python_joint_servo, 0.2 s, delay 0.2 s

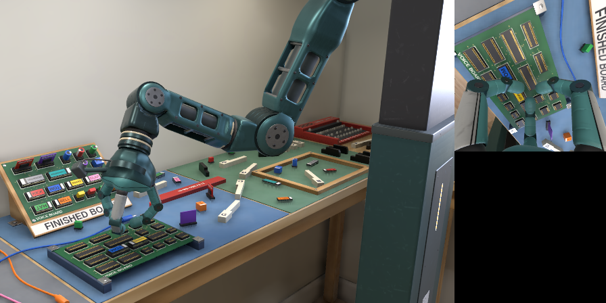R joints -59 19 96 28 -88 121, 287 408 48, 16 4 -99, 50 -86 5, 22, tips 0 -20 137, 16 9 136, -16 9 136. Torso joints 683. Base. Camera -404 1022 469, 57 -77 -28, -80 -60 2
arm.servo_j([-1.024, 0.325, 1.669, 0.495, -1.533, 2.104])
arm.gripper.move(0.022)
arm.move_thumb(0.000, -0.020, 0.137)
arm.move_index(0.016, 0.009, 0.136)
arm.move_middle(-0.016, 0.009, 0.136)
torso.move(0.683)
base.move(0.000, 0.000, 0.000)

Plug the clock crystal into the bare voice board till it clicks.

arm.servo_j([-0.869, 0.134, 1.982, 0.372, -1.686, 1.710])
arm.gripper.move(0.023)
arm.move_index(0.018, 0.010, 0.137)
arm.move_middle(-0.017, 0.010, 0.136)
